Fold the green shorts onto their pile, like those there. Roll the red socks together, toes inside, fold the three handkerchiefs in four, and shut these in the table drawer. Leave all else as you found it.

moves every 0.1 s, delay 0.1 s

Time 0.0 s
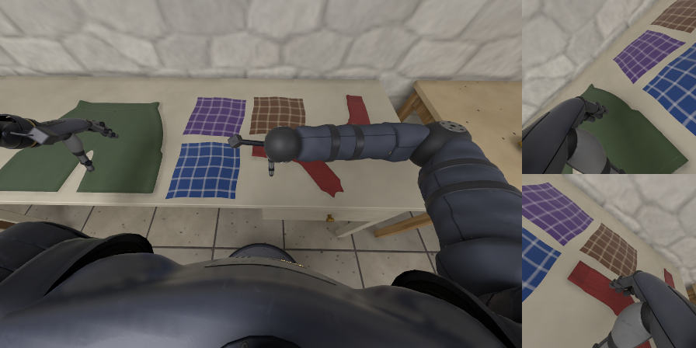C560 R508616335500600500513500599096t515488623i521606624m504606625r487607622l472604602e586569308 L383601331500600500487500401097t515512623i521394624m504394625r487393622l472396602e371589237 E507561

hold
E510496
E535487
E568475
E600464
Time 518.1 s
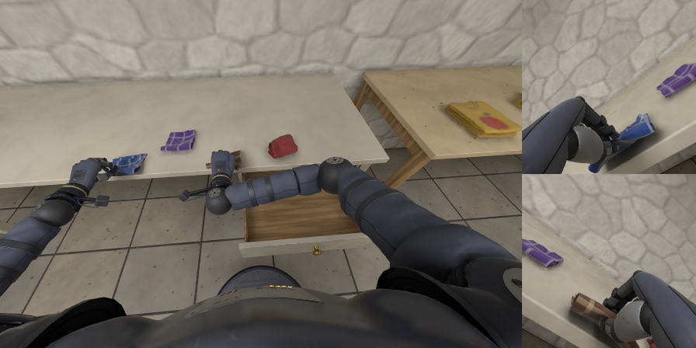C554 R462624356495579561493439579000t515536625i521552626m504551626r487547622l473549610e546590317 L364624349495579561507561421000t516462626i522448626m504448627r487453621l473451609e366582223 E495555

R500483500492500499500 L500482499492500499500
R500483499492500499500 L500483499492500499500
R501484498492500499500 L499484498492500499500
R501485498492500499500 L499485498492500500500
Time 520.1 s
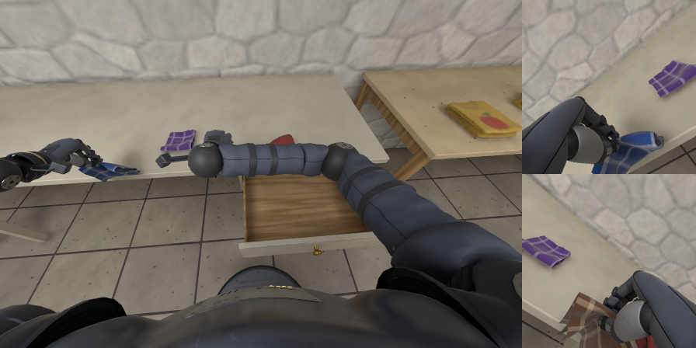C554 R462608351497595531492469595000t515536624i521552625m504551626r487547622l473549610e545582320 L365608344497595531508531405000t515461625i522448626m504449626r487453621l473451609e358554228 E495555

hold
hold
hold
hold
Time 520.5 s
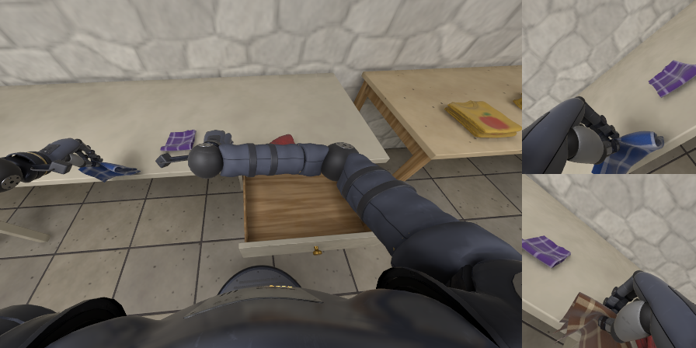C554 R462608351497595531492469595000t515536624i521552625m504551626r487547622l473549610e545582320 L365608344497595531508531405000t515461625i522448626m504449626r487453621l473451609e358554228 E495555

hold
hold
hold
hold
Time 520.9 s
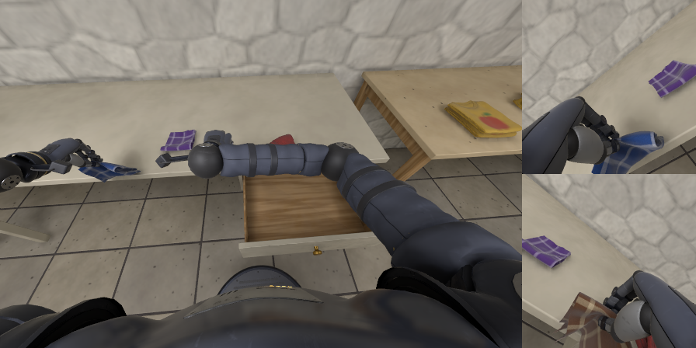C554 R462608351497595531492469595000t515536624i521552625m504551626r487547622l473549610e545582320 L365608344497595531508531405000t515461625i522448626m504449626r487453621l473451609e358554228 E495555

hold
hold
hold
hold
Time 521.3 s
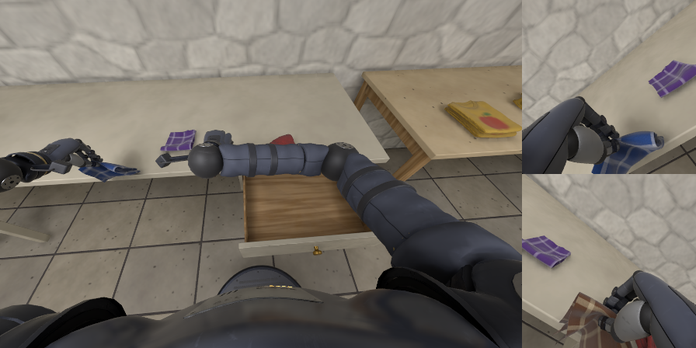C554 R462608351497595531492469595000t515536624i521552625m504551626r487547622l473549610e545582320 L365608344497595531508531405000t515461625i522448626m504449626r487453621l473451609e358554228 E495555

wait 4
Le501504500
Re500496502 Le501509499
L500499500e501509499
Le501509498
